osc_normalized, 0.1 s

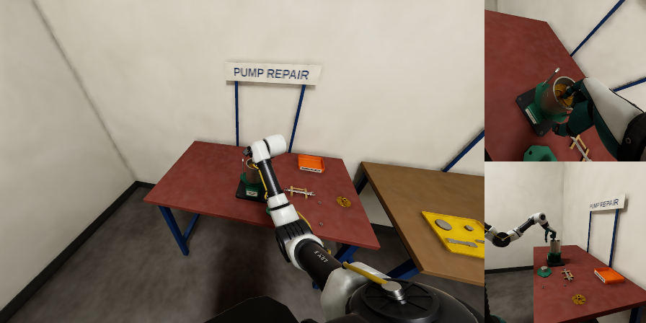R 595 -332 220, 0 0 -100, 99 -15 0, 40, tips 15 6 124, 19 79 126, 6 43 74, -10 40 66, -22 39 60. Base. Camera 72 -31 733, 73 -30 -62, -38 -92 0

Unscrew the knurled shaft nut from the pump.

[0.006, -0.017, -0.002, 0.000, 0.000, 0.000, 0.13, 0.000, 0.000, 0.000, -0.005, 0.007, -0.001, 0.000, 0.000, 0.000, 0.000, 0.000, 0.000, 0.000, 0.000, 0.000, 0.000, 0.000, 0.000]
